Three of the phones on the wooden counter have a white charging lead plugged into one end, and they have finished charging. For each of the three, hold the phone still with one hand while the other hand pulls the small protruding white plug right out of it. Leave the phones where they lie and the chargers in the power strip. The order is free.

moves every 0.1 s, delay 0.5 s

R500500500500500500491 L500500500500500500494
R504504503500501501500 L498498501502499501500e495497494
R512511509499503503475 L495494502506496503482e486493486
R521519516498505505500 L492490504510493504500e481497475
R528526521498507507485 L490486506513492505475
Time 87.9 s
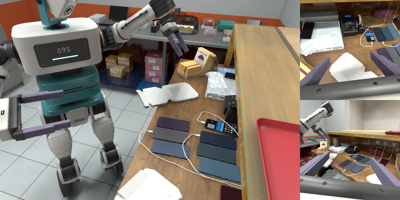C535 R435600378590507543541516410128e340645394 L548610513552576461460481410128e512540466

R533529524498507508500 L489483506514491507500
R534529526497507508486 L488482506514490507487
R533529526497507508500e512510514 L488481506514491506500
R533529527497507508485 L488481506514491506487
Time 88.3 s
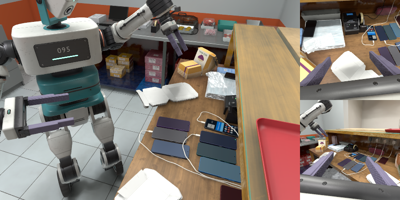C535 R439603381591510540538516409103e340646395 L547608513551580468464486408112e509539463

R534529527497507508500 L488482505514491507500
R534529526498507507486 L487483504514490507488
R533529526498507507500 L486483504514490506500
R533529526497508508485e528508522 L486483504515491506488
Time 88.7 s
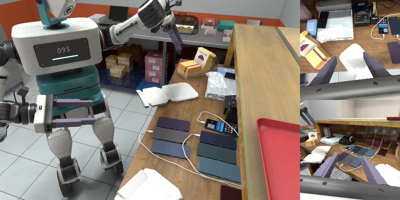C535 R453616392593523530526516405074e342650401 L541601516546588493479504402084e502545448

R533529526497508508500e531507525 L486484504515491506500
R532530525497508509500e530505526 L486485504514490505489
R528528522497507508500e527503523 L487486502512491504500
R523523518498506507500e522501520 L488489501511493504500
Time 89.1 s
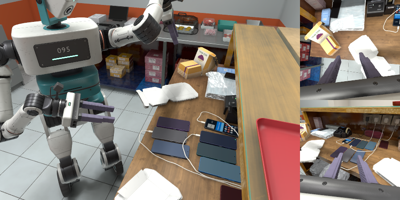C535 R468629403592534519514515402045e350654407 L536592518537591519492523403059e497556438

R521520516498506506500e517496502 L490491501510494504500
R520517516498505505500e512480456 L491491501508494503488
R516516513498504505500e512461422 L492492500507495502500
R511517507499504506500e519447423 L493493499507495502500
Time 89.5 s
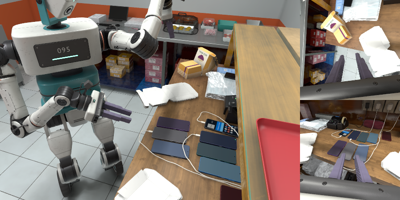C535 R483641415589546507501512401030e363657418 L530585520526586543503544410036e495568432

R510517505499505506500e525447445 L494494499506496502500
R510517505499505506500e527458470 L493494500506496502489
R510518506499505506500e528472491 L490491500509494503500
R510519506498506508500e528483505 L487487498512492504487
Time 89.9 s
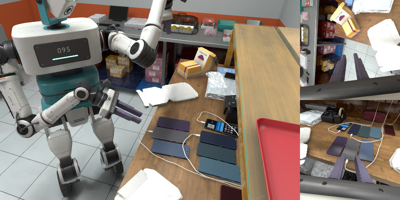C535 R492650422585553498492508401030e371653414 L525581520517580557509556418024e494576430

R508516504498506507500e524489509 L485485497514491504500
R504510502499505505500e516492506 L484485496515490504500
R500506500499503503500e509495503 L483484495515490504500
L484484494515490504500
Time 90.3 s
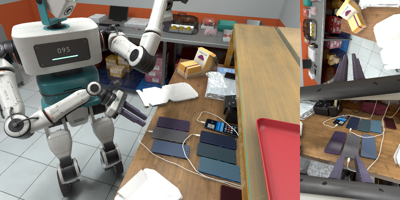C535 R497657425579560490484505401030e381633391 L522578520510574566512565425013e494582429

L485484492515490504500
L485483491515490504500
L485483490515490504500e504525510
L485484488515490504500e509526515
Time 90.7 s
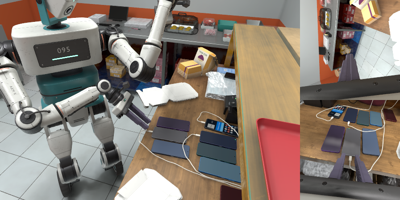C535 R500663426573566482475500403030e391627393 L515571518496558581517580443000e493593429

L486484486514489504500e513526519
L487484485514489504500e511522518
L488484484514489504500e502516510
L488485482514489504500e499513507
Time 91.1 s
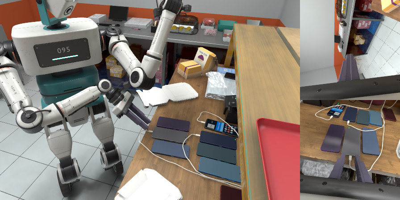C535 R499663426572567481475500403030e392627393 L508564515481538591519592466000e493604432

L490485480514488504500
L491486479513488503500
L492486477513488503500
L492487476513487503500
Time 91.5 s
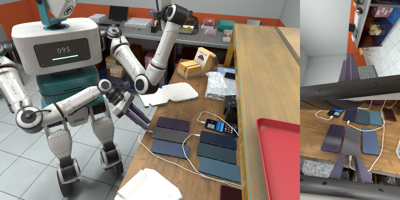C535 R499663426572567481475500403030e392627393 L502557509464515592517598490000e497615439

L494489475513487502500
L495490474513487502500
L496491473513486502500
L498492473512486502500
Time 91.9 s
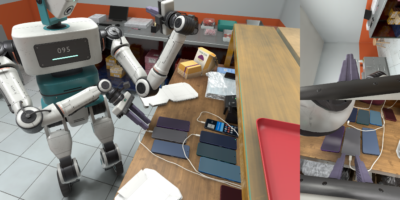C535 R499663426572567481475500403030e392627393 L498550500448495585512598513000e498620443

L500493473512487501500e513507521
L501495472513487501500e514507524
L502497471513486501500
L503498471512486501500
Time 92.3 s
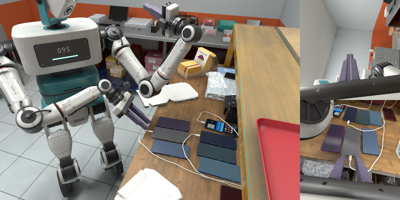C535 R499663426572567481475500403030e392627393 L495545488433477571503594534000e501625449

L504499471512486500500
L505501471512486500500
L507503471512486500500
L508503471513487501500
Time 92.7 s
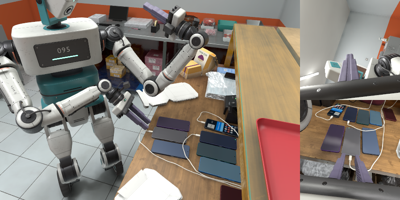C535 R499663426572567481475500403030e392627393 L495543476421463550493585551000e506628457

L508505471513487501500
L509507470512486500500
L510509469512486500500
L510510469513487501500
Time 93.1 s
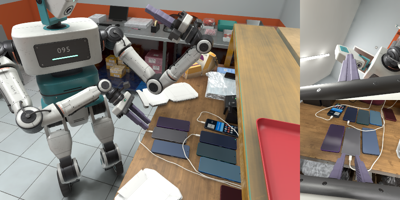C535 R499663426572567481475500403030e392627393 L497543463414456525480575563000e510629465

L510510472512488501500
L509510476510489501500
L505507484506493500500
L502503494
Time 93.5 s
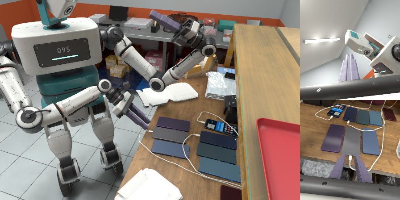C535 R499663426572567481475500403030e392627393 L501545450412453498466562571000e513631472

hold
hold
hold
hold
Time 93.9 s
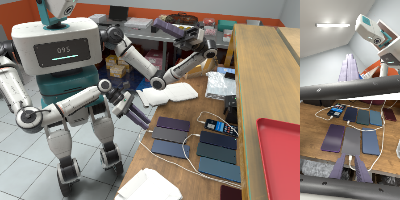C535 R499663426572567481475500403030e392627393 L505550438414454476453549573000e514632479

L504495495503498503500
L507489490507496507500
L506483485510495509500
L503480480511494511500
L499481475512493512500
L495484473512493512500
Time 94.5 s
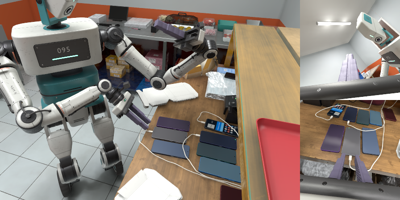C535 R499663426572567481475500403030e392627393 L505550437414455475453549573000e514632480

L494489472512492511500
L494493471512491510500
L496498471511490510500
L498503471511489511500
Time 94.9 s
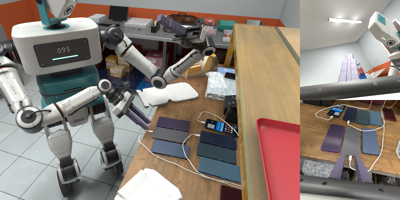C535 R499663426572567481475500403030e392627393 L507543431423449462442532575000e515633483

L501509471511489510500
L503513472510489510500
L505518472510488509500
L507523473509487508500
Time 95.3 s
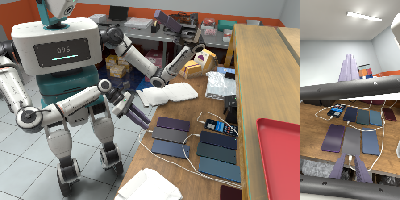C535 R499663426572567481475500403030e392627393 L505538418437446444430508571000e515634488

L509531474509486508500
L510539474509486507500
L509544477509488504500
L508548480509489502500
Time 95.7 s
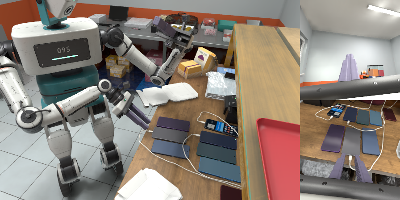C535 R499663426572567481475500403030e392627393 L505541406456448426420485558000e514635497

L506551484509490501500
L505552489508491500500
L507553493508491499500
L510554495510490499500
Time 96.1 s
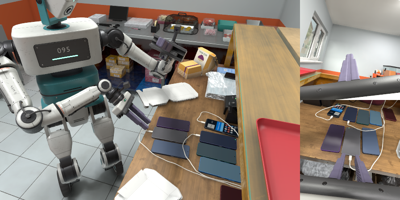C535 R499663426572567481475500403030e392627393 L508555394478456413413469538000e516632511

L513553498511489499500
L515551501512488499500
L516549504513488500500
L516545506514488501500
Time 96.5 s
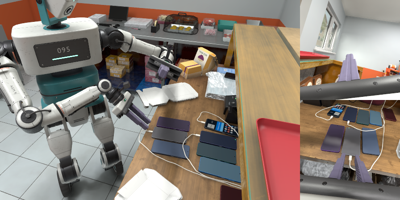C535 R499663426572567481475500403030e392627393 L510577387492467406409464520000e523613523

L514542507514489501500
L513540507515490501500
L511539508516491501500
L508537510517492502500
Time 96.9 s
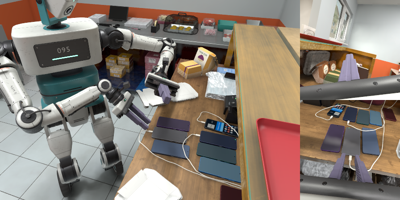C535 R499663426572567481475500403030e392627393 L516600385508482402407464499000e525605525

L506536511517493502500
L504535512517494502500
L503533513517495503500
L503531514517496503500
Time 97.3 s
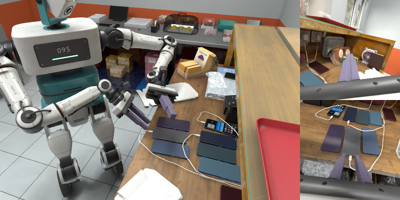C535 R499663426572567481475500403030e392627393 L522619388525503403409465476000e526603524

L503529516518496503500
L503527518518496504500
L503525520518496504500
L504523521517495504500
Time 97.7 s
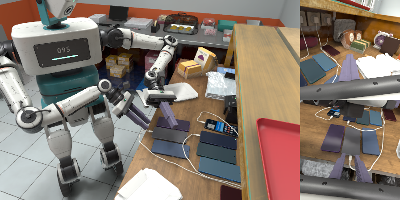C535 R499663426572567481475500403030e392627393 L525635393535528410414472458000e527602523

L503520523517495504500
L502517525517496503500
L500513523515497502500
L498510519513498502500
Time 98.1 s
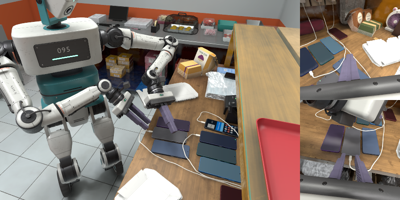C535 R499663426572567481475500403030e392627393 L526648400538552423418481446000e528602521

L498507514509499502500
L498505510506499501500
L499502505
hold
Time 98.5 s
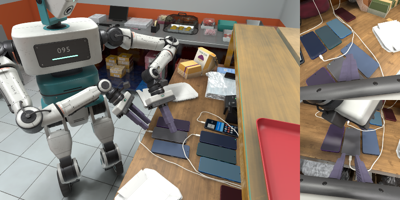C535 R499663426572567481475500403030e392627393 L528657410539571442422492437000e528602519

hold
R504503498 L500509500
R507505495500499500500 L500517500
R507507496 L500518500
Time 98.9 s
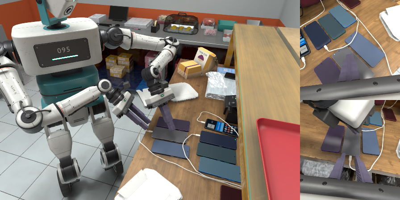C535 R499663426572567481475500403030e392627393 L527661417539580454424500435000e529602518

R506507497 L500515500
R505507500 L500513500
R504506500 L500512500
R503504500 L500513501501500501500
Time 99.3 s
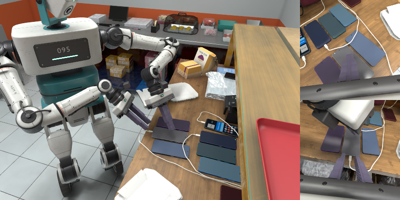C535 R500664426572567481475500403030e392627393 L527662417539580455424500435000e529603517

R502503499 L500515501
L500516501
R501502499
hold
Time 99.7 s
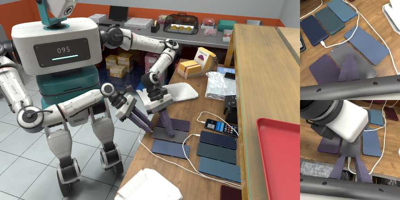C535 R503667425572567482476500403030e392627394 L527668417539580454424500435000e528605517

hold
hold
hold
R502501498
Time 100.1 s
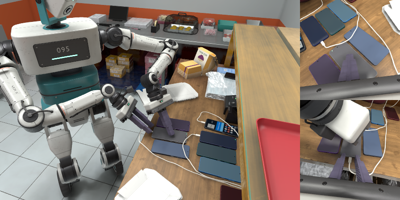C535 R503668425573566482476500403030e392627395 L527668417540579453424500435000e528605518

R503501498
hold
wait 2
R503504499
R504506498 L500515501
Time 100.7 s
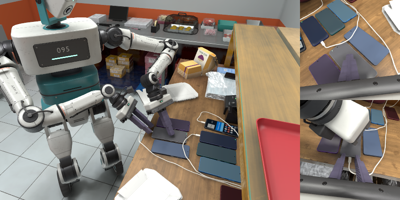C535 R503668425573566482476500403030e392628395 L527668417540579453424500435000e528605518

R503506499
R501504499
hold
hold
R501501500500500501470
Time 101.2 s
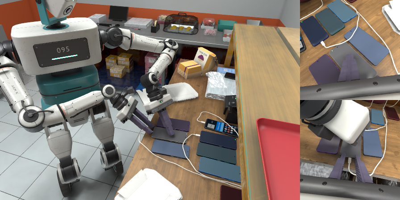C535 R504669424573566482476500403030e393628395 L527668417540579453424500435000e528605518

hold
hold
hold
hold
hold
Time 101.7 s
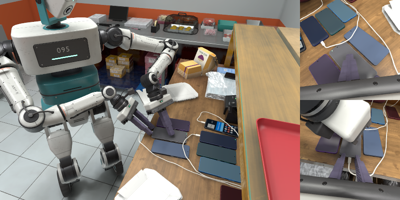C535 R504670424573566482476500403030e393628395 L527668417540579453424500435000e528605518

R501502499501500500500
R499502500
R496502501
R492502502e497497494
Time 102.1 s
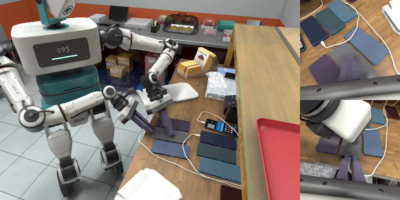C535 R504670424572567482476499403009e393628395 L527668417540579453424500435000e528605518

R487502503e496495492
R490500502e497496493
R493501501e498497495
R496502500e499498497
hold
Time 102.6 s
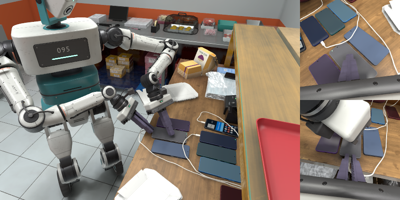C535 R504670424573566482476500403009e392628395 L527668417540579453424500435000e528605518

hold
hold
R500499490 L500510501
R499499479 L500506501
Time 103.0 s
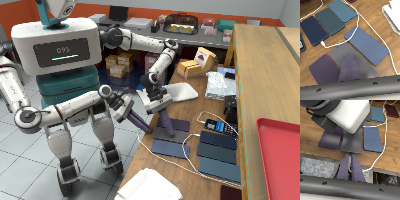C535 R499670426572567482476500403009e391626392 L527668417540579453424500435000e528605518

R500500470 L500501501
R503500468 L500497501
R505501475 L500493501
R506503485500500500521 L500491500
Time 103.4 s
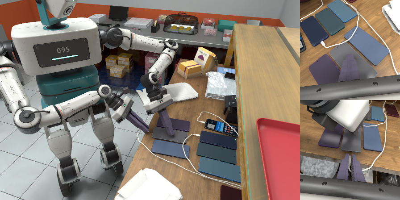C535 R499670425572567482476500403009e391626392 L527668417540579453424500435000e528605518

R504503493 L500494500
hold
R500500500
hold
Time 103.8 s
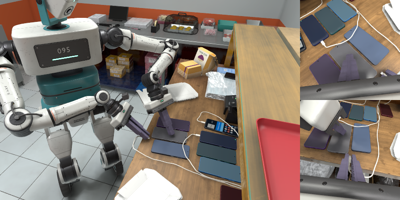C535 R499669413572567482476500403009e386624387 L527667417538581455424500435000e528605517

hold
R500498500 L501499500
R502488500499499497500 L503490501500497500500
R506476499499498495500 L508481502500494499528
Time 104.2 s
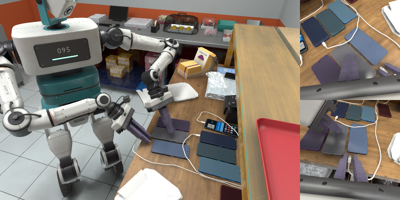C535 R500670410572567483476500403028e386623386 L527665417538581455424500435000e528604517

R514467495499496493500e500486492 L518479504500492499500
R521462492499495491500e503483492 L530481507499490500540
R527463489499495490500 L540489509499489500540
R531467488499495490500 L545497510500489499540
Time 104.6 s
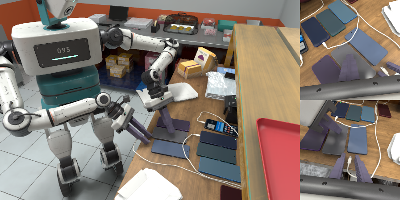C535 R501669410572567482476500403030e386623386 L527665417539581455424500435000e528604518

R532474488498495490500 L546505511500489499540
R530481489498494490500 L544510511499489499531
R524489490499495490500 L536513509499490499500
R518495493499496491500 L527514507500491499500
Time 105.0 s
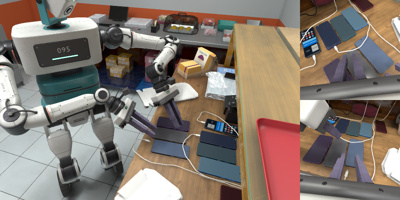C535 R508654408581557486482501402030e386618383 L537656420545580460434499425028e529600518

R511501497499496493500 L516513504500493499500
R506503499499497495500 L507509502500495499500
R501503499500499497500 L502504501500497499500
R500501500
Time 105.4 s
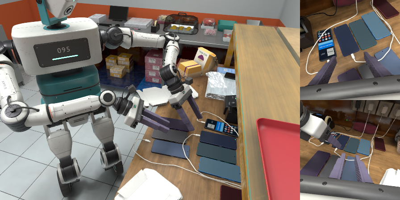C535 R521643402589545492491500400030e390614383 L557659424552579468447500415088e529597520

hold
hold
hold
hold
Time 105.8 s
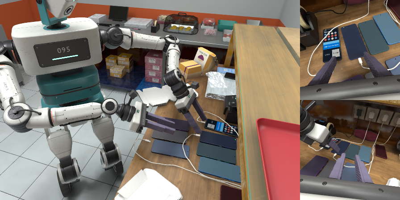C535 R525644401593536496496500400030e390617385 L563663426555579473455500410088e529600519

R499500501
R498500501
hold
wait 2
L500508501
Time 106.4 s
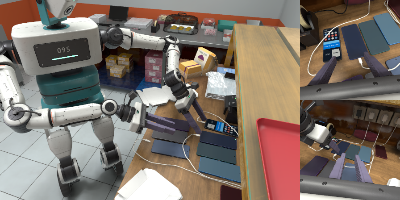C535 R525644401593535496495500400030e390618385 L563663426556579473456500410088e529600518

L500515501
L500515500
L500512500
L500508501
L501504502
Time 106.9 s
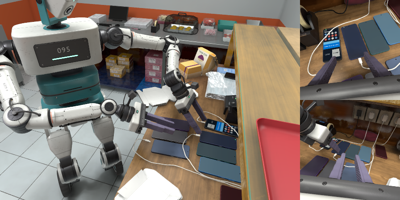C535 R525644401593536496495500400030e389618385 L563663426556579473456500410088e529600518

L503501505
L504500509
L505499510
L505500509
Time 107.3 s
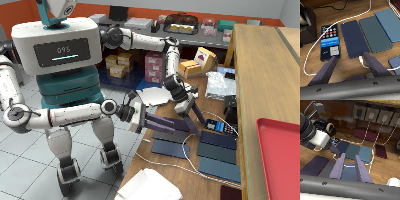C535 R525644401593536496495500400030e389618385 L563669426556579473456500410088e528602518

L503499506
L502496501500500500492
L507489489501499501500
L513483478501497502500
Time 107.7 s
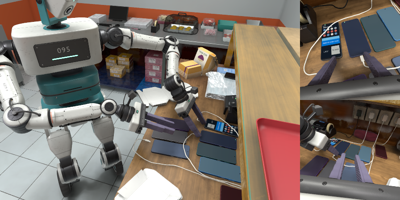C535 R525644401593536496495500400030e389618385 L564670428556578473456500410088e528601520

L513489474501497502500
L512497476500498501500
L510500481500499501500
L507499487
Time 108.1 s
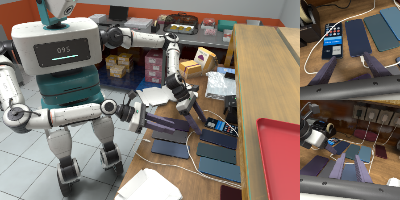C535 R525644401593536496495500400030e389618385 L565669430556578472456500410088e528598522

L503499494
L501499498
hold
hold
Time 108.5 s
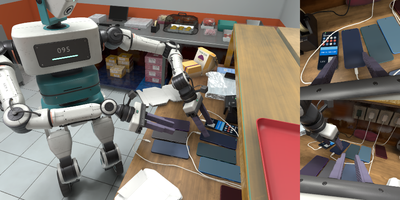C535 R525644401593536496495500400030e389618385 L571665420554581476459500409080e529606512

L503506499
L506511497
L505513497
L503511499
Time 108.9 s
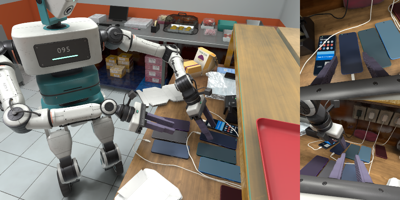C535 R525644401593536496495500400030e389618385 L573664417554581476459500409080e529608508

L501508500
L500505499
hold
hold
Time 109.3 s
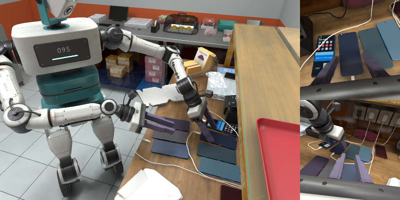C535 R525644401593536496495500400030e389618385 L574668416554581476459500409080e529609507

L500501500500500500460
L500501500500500500460
L500501500500500500460
hold
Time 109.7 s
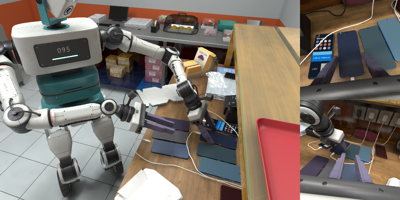C535 R525644401593536496495500400030e389618385 L575670416554581476459500409080e528611506

L500501500500500500490
L500501500500500500490
L500500500500500500490
L500498500
L500495500
L500489500
L499483500500499500500
L493476501500497500500
L485470500500494500500
